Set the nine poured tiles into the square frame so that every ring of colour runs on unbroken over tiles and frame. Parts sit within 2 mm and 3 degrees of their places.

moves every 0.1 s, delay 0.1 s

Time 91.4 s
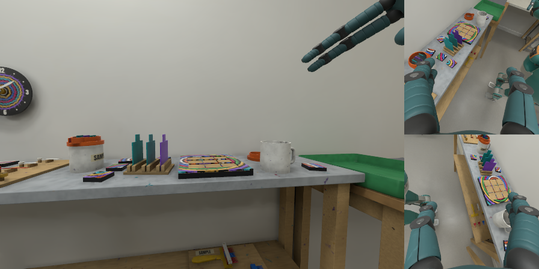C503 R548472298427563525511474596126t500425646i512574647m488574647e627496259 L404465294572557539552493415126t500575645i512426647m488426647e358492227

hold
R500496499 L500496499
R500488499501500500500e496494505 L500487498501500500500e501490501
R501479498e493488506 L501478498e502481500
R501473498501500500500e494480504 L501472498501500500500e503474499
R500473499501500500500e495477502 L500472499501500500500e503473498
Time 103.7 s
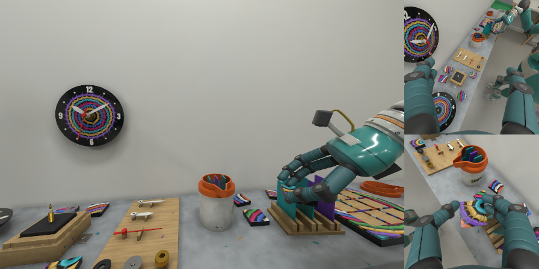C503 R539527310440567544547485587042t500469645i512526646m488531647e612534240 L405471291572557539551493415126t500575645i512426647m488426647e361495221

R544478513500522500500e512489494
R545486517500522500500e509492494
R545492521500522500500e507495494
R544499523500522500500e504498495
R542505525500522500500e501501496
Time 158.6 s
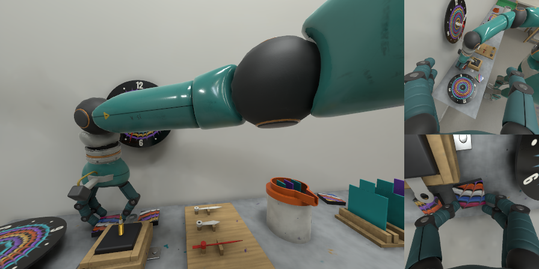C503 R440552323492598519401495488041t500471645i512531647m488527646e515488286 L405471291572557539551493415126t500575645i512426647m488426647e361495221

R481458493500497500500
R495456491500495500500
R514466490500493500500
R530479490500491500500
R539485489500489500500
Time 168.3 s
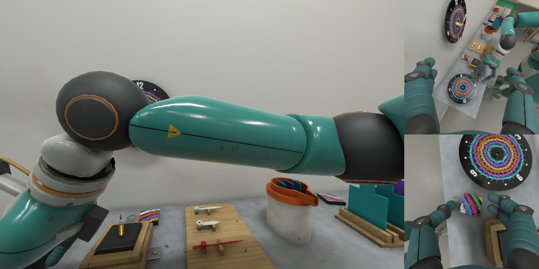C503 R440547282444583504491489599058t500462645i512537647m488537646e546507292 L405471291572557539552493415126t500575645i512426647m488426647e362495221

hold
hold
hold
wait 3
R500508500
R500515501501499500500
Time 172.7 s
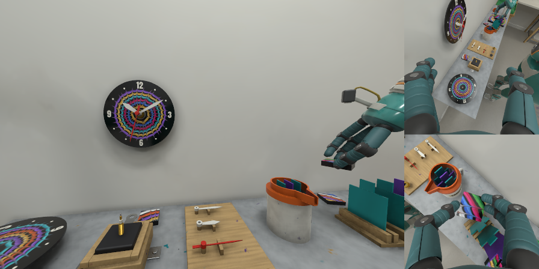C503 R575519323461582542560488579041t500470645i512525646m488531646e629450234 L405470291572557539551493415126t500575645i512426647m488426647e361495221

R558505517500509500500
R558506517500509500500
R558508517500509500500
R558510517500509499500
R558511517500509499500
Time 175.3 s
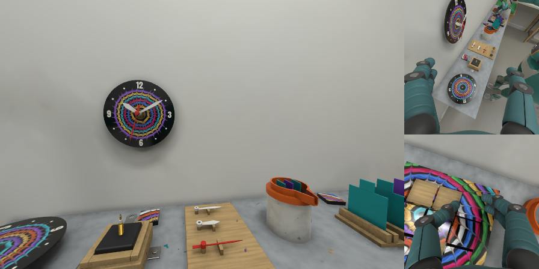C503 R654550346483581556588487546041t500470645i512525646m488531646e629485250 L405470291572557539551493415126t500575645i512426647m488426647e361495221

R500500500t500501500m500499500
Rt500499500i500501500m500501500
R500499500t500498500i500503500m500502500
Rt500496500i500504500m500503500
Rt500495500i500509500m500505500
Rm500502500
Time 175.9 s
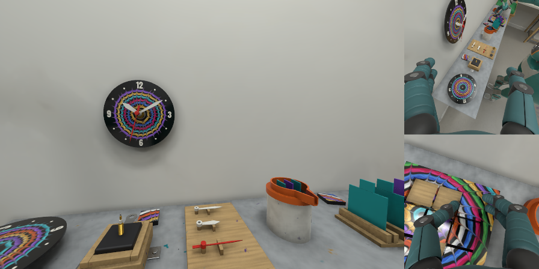C503 R654550346483581556588487546046t500468645i512528646m488533647e629486250 L405470291572557539551493415126t500575645i512426647m488426647e361495221

hold
R500498500t500497500i500505500m500502500
R500492500
R501485500
R502476499500501500500
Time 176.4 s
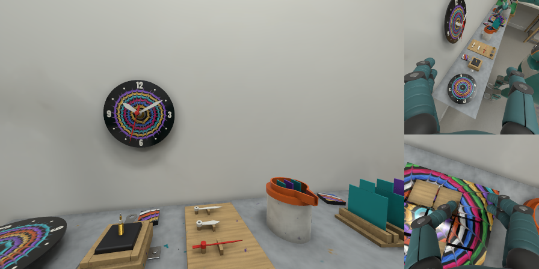C503 R654549346483581556588487546057t500463645i512536646m488537647e630485249 L405470291572557539551493415126t500575645i512426647m488426647e361495221

R504468498500503501500t500499500e503479496
R506461498501504501500e502474493
R507459499501504501500
R507462498501504501500
R506470498500503500500
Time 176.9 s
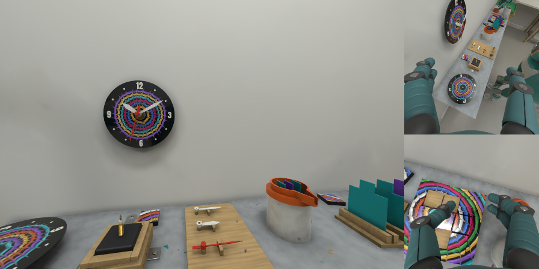C503 R657531346485580557590487541059t500461645i512537646m488537647e631474247 L405471291572557539551493415126t500575645i512426647m488426647e361495221

R505477499500502500500
R505484499
R503492500501501500500
hold
hold
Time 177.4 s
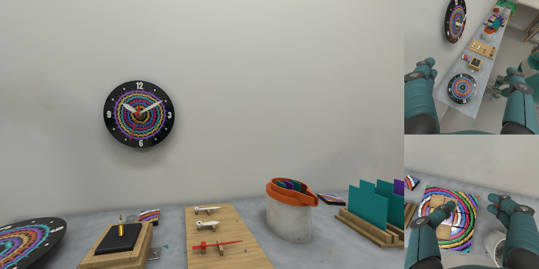C503 R660520345487580559592487537059t500461645i512537646m488537647e631469246 L405471291572557539551493415126t500575645i512426647m488426647e361495221

hold
B499499500
B498495500
B496490500
B494485500
R502501499 B491481500
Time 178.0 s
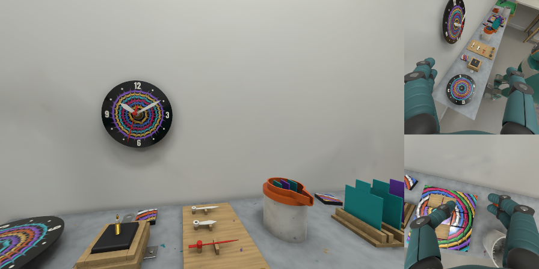C503 R660520345488580559592487537059t500461645i512537646m488537647e630469246 L405471291572557539551493415126t500575645i512426647m488426647e361495221

B489477500
B488473500
B487470501
B486468501
B485466500
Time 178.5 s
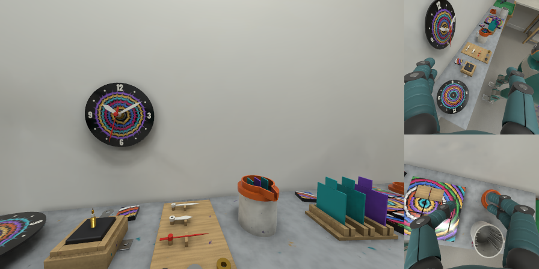C503 R660520345488580559592487537059t500461645i512537646m488537647e629469246 L405471291572557539551493415126t500575645i512426647m488426647e360495221

B484464500
B484464500
B484464500
B484464500
B484465501
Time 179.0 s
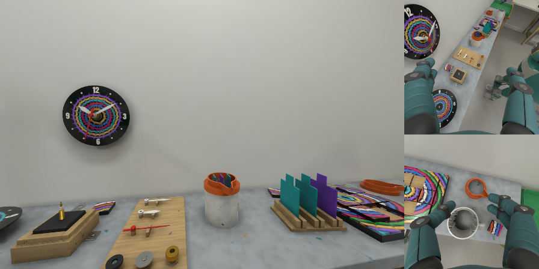C503 R660520345487580559592487537059t500461645i512537646m488537647e629469246 L405471291572557539551493415126t500575645i512426647m488426647e359495221

B485468501
B487470500
B488473500
B490476500
B491480500
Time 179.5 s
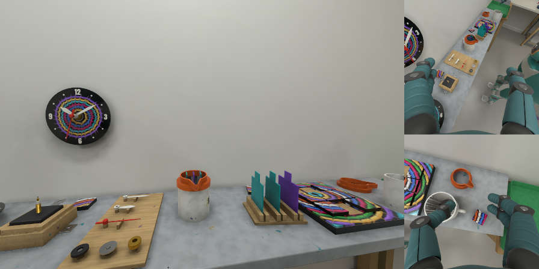C503 R660520345487580559592487537059t500461645i512537646m488537647e629469246 L405471291572557539552493415126t500575645i512426647m488426647e360495221

B493485500
B495489500
B498494500
hold
hold
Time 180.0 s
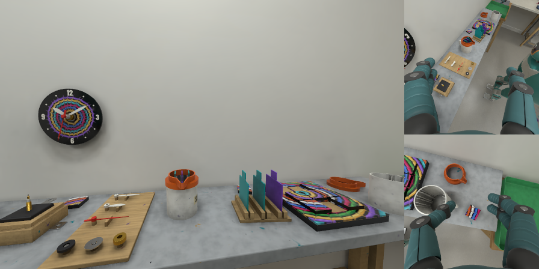C503 R660520345487580559592487537059t500461645i512537646m488537647e630469246 L405471291572557539552493415126t500575645i512426647m488426647e361495221

hold
hold
hold
hold
hold
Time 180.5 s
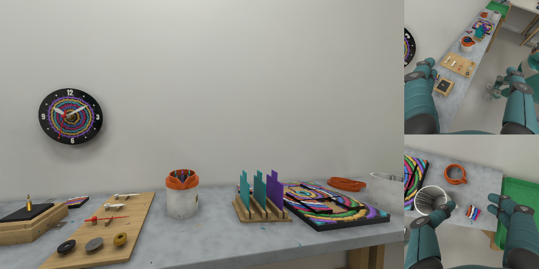C503 R660520345487580559592487537059t500461645i512537646m488537647e631469245 L405471291572557539552493415126t500575645i512426647m488426647e361495221

R504512499500501500500
R508526498500502500500
R509540498501504501500
R509546499501505501500
R507545499501504500500
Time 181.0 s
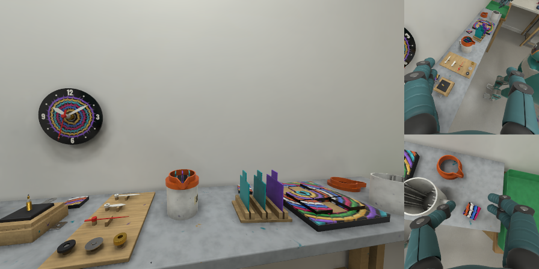C503 R663533344489579560594488533059t500461645i512537646m488537647e631474246 L405471291572557539552493415126t500575645i512426647m488426647e361495221

R505537500501504500500
R503528500
R502520499500502500500
R501510500
R500503500
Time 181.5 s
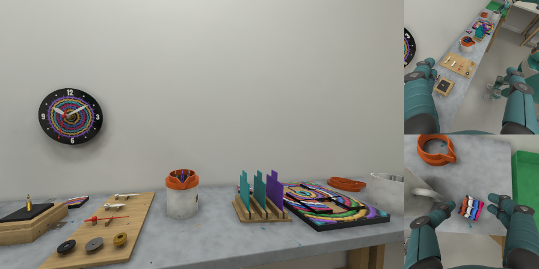C503 R665549344492579561595488528059t500461645i512537646m488537647e631484247 L405471291572557539551493415126t500575645i512426647m488426647e361495221

hold
hold
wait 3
R500509500
R500517500500499500500
R500516500
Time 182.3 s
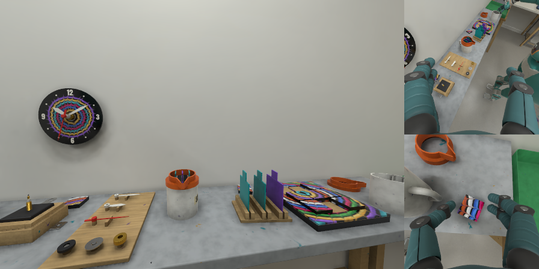C503 R665551344492579561595488528059t500461645i512537646m488537647e630485248 L405471291572557539551493415126t500575645i512426647m488426647e362495221

R500510501t500504500i500496500m500496500
R501505500t500512500i500488500m500488500
R500502500t500512500m500488500
Rt500508500i500493500m500493500
R500501500t500501499i500501500m500499499
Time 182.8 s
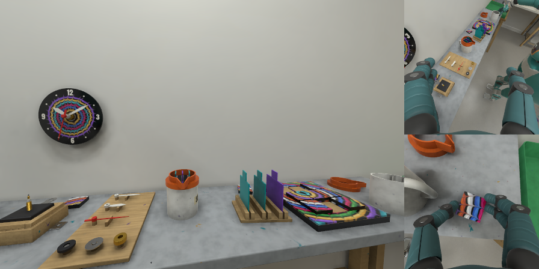C503 R665556344492579561595488529044t500469646i512529647m488531647e629489249 L405471291572557539551493415126t500575645i512426647m488426647e362495221

Rt500500499
Rm500498499
Rt500504499i500498499m500494499
Rt500504500
R500497500
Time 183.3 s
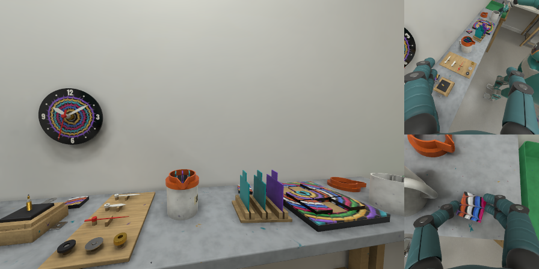C503 R665556344492579561595488529044t500469645i512528646m488532647e629489249 L405471291572557539551493415126t500575645i512426647m488426647e361495221

R500490500i500499500
R500478500
R500464500
R494456499501502499500
R483457498500507499500
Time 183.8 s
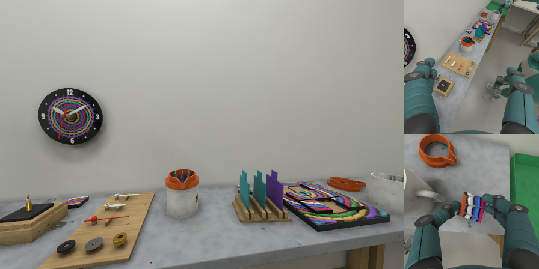C503 R665544344493579561595487528043t500469646i512527646m488531647e631483247 L405471291572557539551493415126t500575645i512426647m488426647e361495221

R475463496500511500500
R470473495500513500500
R466483494500514500500
R465487495500514501500
R465490495499514501500
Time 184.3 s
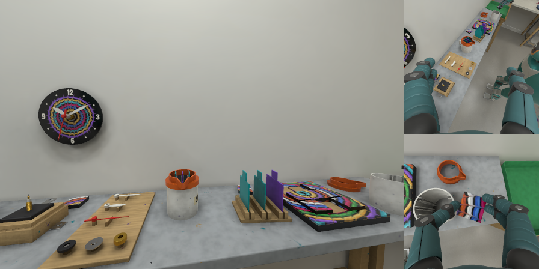C503 R650528341507579561599486506043t500469646i512527646m488531647e632460237 L405471291572557539551493415126t500575645i512426647m488426647e362495221

R466493495499515501500
R466495496500517500500
R460497495500520500500
R452499494500524500500
R450501494500526500500e500532527
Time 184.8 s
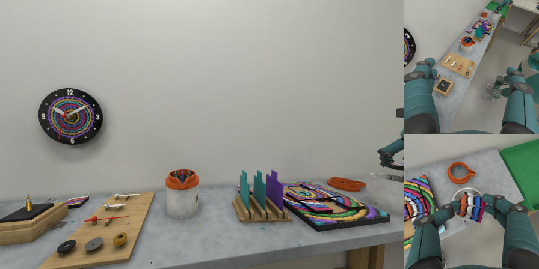C503 R630525338526579555596485475043t500469646i512527646m488532647e631456236 L405471291572557539551493415126t500575645i512426647m488426647e361495221

R449504494500527500500e494542539
R449508494499527499500e486547548
R449512493498526499500
R449518493498524500500
R450523493499523500500e464532547
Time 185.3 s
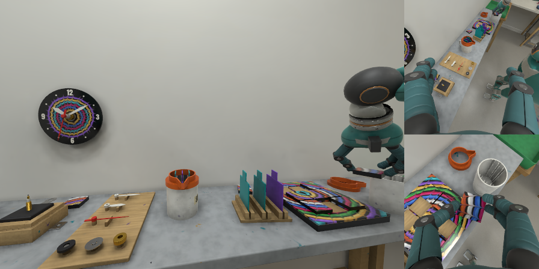C503 R601529335550579535572484433043t500469646i512527646m488531647e626478257 L405471291572557539552493415126t500575645i512426647m488426647e361495221

R458526494499519499500e466518539
R469528496499514499500e472509528
R481527497499510500500e481505518
R491522499500506500500e489500510
R497515499500503501500e495500504
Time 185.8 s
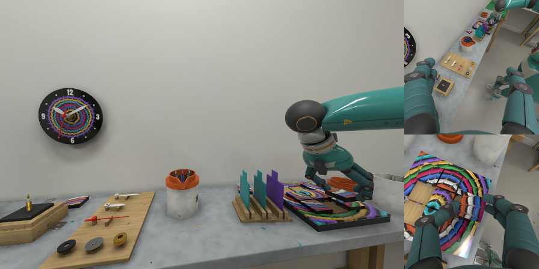C503 R584543332558579518550482416043t500469646i512527646m488531647e610488276 L405471291572557539552493415126t500575645i512426647m488426647e361495221

hold
hold
hold
hold
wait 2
R499506500500500499500e498498502
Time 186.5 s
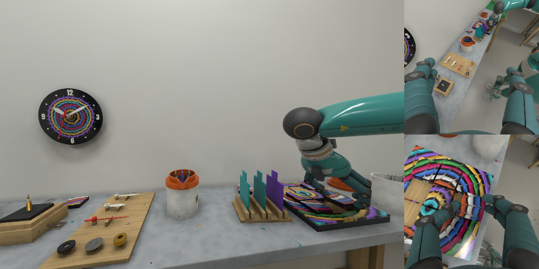C503 R583545332558580517549483415043t500469646i512527646m488531647e609488277 L405471291572557539551493415126t500575645i512426647m488426647e361495221

R499512501e497496503
R499511501
R500507500500499500500
hold
R501501500m500496499
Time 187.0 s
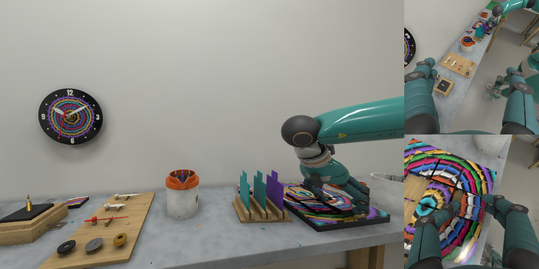C503 R583550332559579518550482415043t500469646i512527646m488531647e608488278 L405471291572557539552493415126t500575645i512426647m488426647e362495221

R500501500t500501500m500499500
R499500500t500499500i500501500m500501500
Rt500498500i500502500m500502500
Rt500496500i500504500m500503500
Rt500495500i500506500m500504500
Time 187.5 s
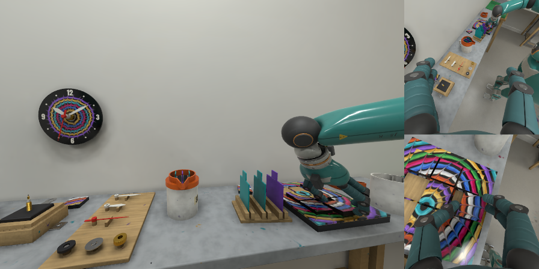C503 R583550332559579518550482415045t500468646i512527646m488533647e608488278 L405471291572557539551493415126t500575645i512426647m488426647e362495221

Ri500506501m500502500
hold
R500500499503500501500i500503501
R499498498512501502500i500502500
R498497498517501503500
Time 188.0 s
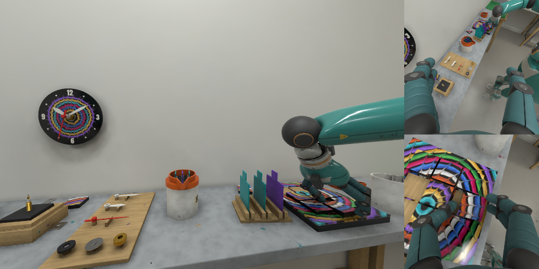C503 R583550332558579519550484415054t500464646i512534647m488536647e608488277 L405471291572557539551493415126t500575645i512426647m488426647e362495221

R497498504511500502500
R496500510
R496500512
R497500510
R499500506
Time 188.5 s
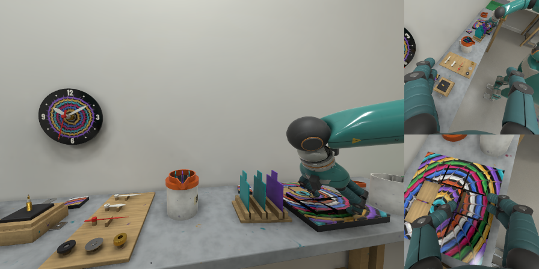C503 R581549335556577531549499413055t500463646i512535647m488536647e609488276 L405471291572557539552493415126t500575645i512426647m488426647e362496221

R500500503
R500500502
hold
hold
hold
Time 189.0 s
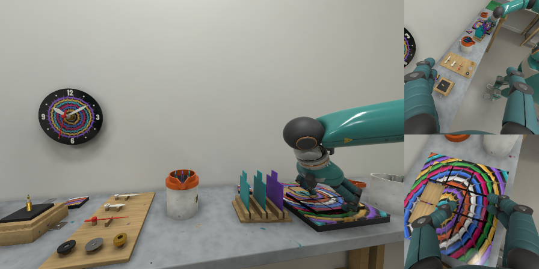C503 R581549337556577531549499413055t500463646i512536647m488536647e608488277 L405471291572557539551493415126t500575645i512426647m488426647e362495221

hold
R500493500 L499504507500498501500t500494500i500506500m500506500
R500485498500498500500 L499510514500495502500t500488500i500512500m500512500
R498479492501490499500 L499516518500493502500t500488500i500512500m500512500
R498475484502482497500 L498520520500492502500t500490500i500511500m500511500
R498471480502475497500 L498522520500490503500t500493500i500511500m500511500
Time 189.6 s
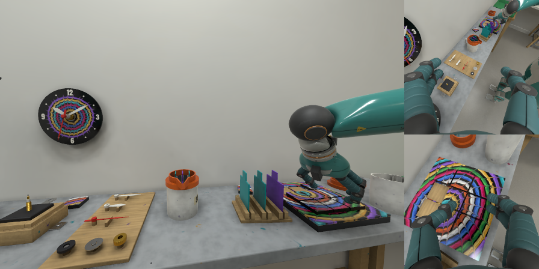C503 R580542335553575538559500419055t500463646i512536647m488536647e611485275 L404476297567559544558494419108t500563646i512438647m488438647e362497221

R498468480503471497500 L498524519500489504500t500495500i500511500m500511500
R498468481504469497500 L499525518499490504500t500495500i500511500m500511500
R498469482504469497500 L499524518499489503500t500494500i500511500m500511500
R498470483504469498500 L499524517499489503500t500492500i500511500m500511500
R499472483504470499500 L498524516499489504500t500492500i500511500m500511500
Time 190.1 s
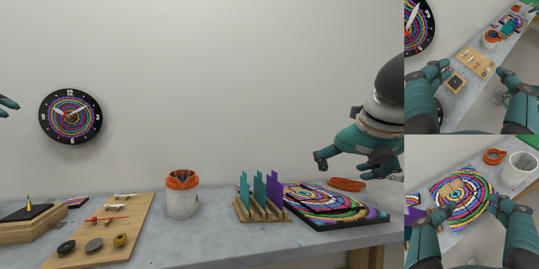C503 R578525325527569567593500463055t500463646i512536647m488536647e626468255 L403490308554563556573497432082t500554646i512455647m488455647e362501220

R499477486503477499500 L499518513500491503500t500491500i500505500m500505500
R499484490502484500500 L499513509500494502500t500491500i500504500m500504500
R499487493502486501500e496470467 L499512508499495502500t500491500
R500486493502487500500e488461470 L500511507499495502500t500502500
R498484491502485500500e479451470 L500512508500494502500t500499500
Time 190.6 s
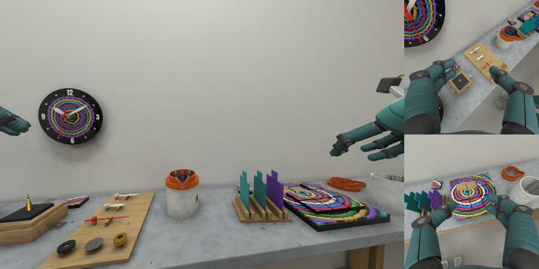C503 R577514318500565576600500500055t500463646i512536647m488536647e630449230 L402499315542567561582500443061t500541646i512463647m488463647e363503219

R496481487503481500500e473449465 L499518512499492502500t500498499i500501499m500501499
R497482484502481500500e477463464 L499524515498489503500t500494499i500503499m500503499
R498486485501484501500e486481469 L499525516498488504500t500499500i500501500m500501500
R499490489501490502500 L500524516498489504500t500499500
R499496494501495501500 L500524517498488503500t500499500i500499500m500499500
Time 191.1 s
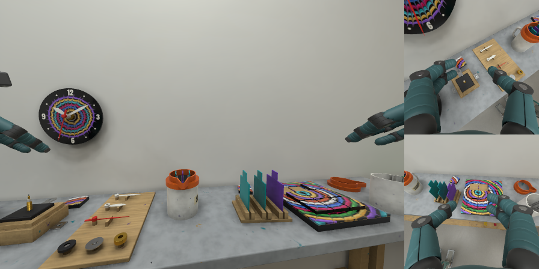C503 R575505311477562575596500529055t500463646i512536647m488536647e619428213 L401510322527570566591504459058t500539646i512465646m488465646e365505222

R499499499 L499525517498488503500t500498500i500499500m500499500
L499526517498489503500
L499525517498489503500e512512515
L499525517498489503500
L500525517498489503500
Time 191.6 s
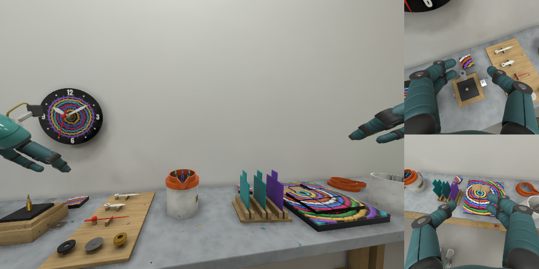C503 R575504310475561575595500532055t500463646i512536647m488536647e618427210 L400524332509574567598507479057t500538646i512464646m488464646e369510229

L500525517497489503500
L499525518497489502500
L499525519498490502500
L499524518498491502500
L499520516498492502500
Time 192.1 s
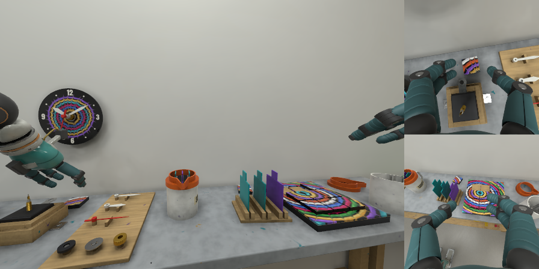C503 R575504310475561575595500532055t500463646i512536647m488536647e618427210 L399539342493577563599511498057t500538646i512464646m488464646e377515238

L499516514498494501500
L500511511499496501500
L500507507500497501500
L499503503
L500501501
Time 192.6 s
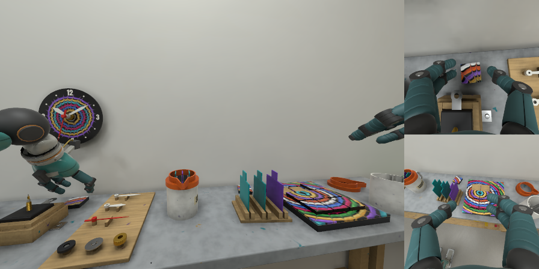C503 R575504310475561575595500532055t500463646i512536647m488536647e618427210 L398545348485579560599513507057t500538646i512464646m488464646e383517244

hold
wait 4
L498512500499500499500
L497523500499499499500e505511497
L498521500
L499511500t500496500i500504500m500504500
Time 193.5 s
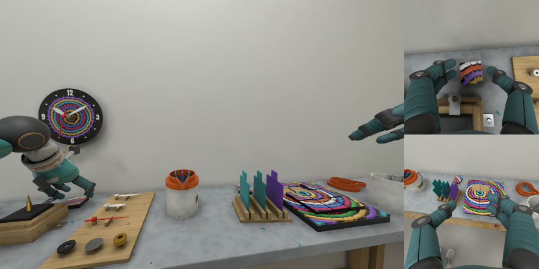C503 R575504310475561575595500532055t500463646i512536647m488536647e618427210 L398551348486579559599512508057t500538646i512464646m488464646e384519244

L500505500t500488500i500512500m500512500
Lt500488500i500512500m500512500
Lt500498500i500501500m500501500
Lt500498499i500499500m500501499
Lm500502499
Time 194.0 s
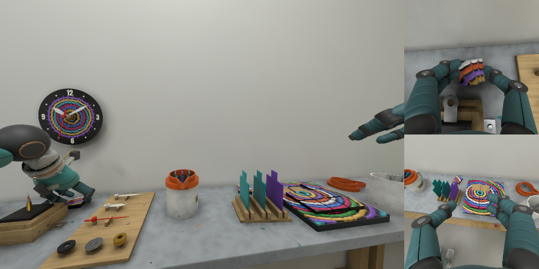C503 R575504310475561575595500532055t500463646i512536647m488536647e618427210 L397553348486579560599512508042t500531646i512473647m488470647e385521243

R500500500 Lt500495499i500503499m500506499
L499500500
L499495500
L501486499i500501500
L508472498
L514462496500501500500
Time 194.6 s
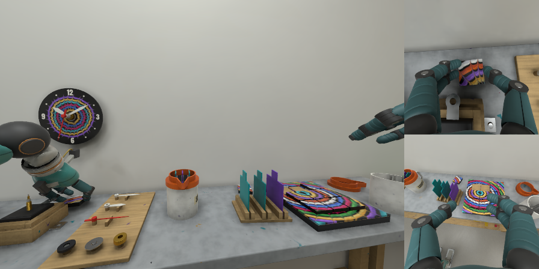C503 R575504310475561575595500532055t500463646i512536647m488536647e618427210 L398551348486579560599512508041t500530645i512474646m488470647e384519244

L518453495500502500500
L520450495e502483515
L519454495500501500500e504484516
L518462495500501500500e504485514
L515472496e505488511
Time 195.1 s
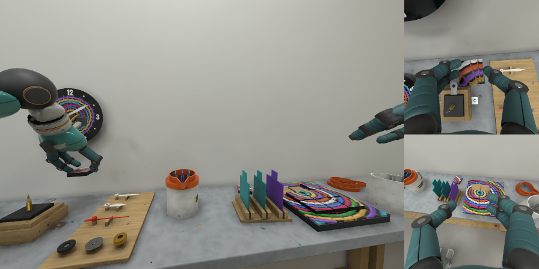C503 R575504310475561575595500532055t500463646i512536647m488536647e618427210 L407526345487579560599512506041t500530645i512474646m488469647e384511250

L513482497500501500500
L508492498
hold
hold
hold
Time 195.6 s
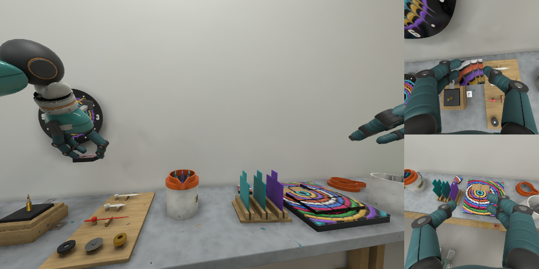C503 R575504310475561575595500532055t500463646i512536647m488536647e618428210 L413518344487579560599512505041t500530645i512474646m488469647e385507253

hold
B500498500
B500495500
B500492500
B500490500
B500488500
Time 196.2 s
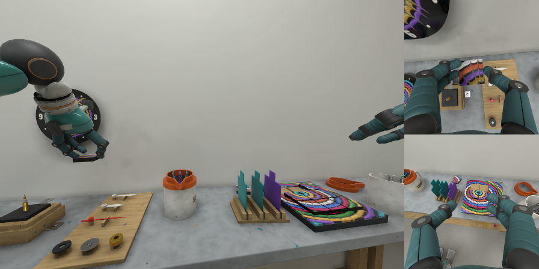C503 R575504310475561575595500532055t500463646i512536647m488536647e618428210 L413518344488579560599512505041t500530645i512474646m488469647e385507253

B500485500
B500483501
B500481501
B500479500
B500476500
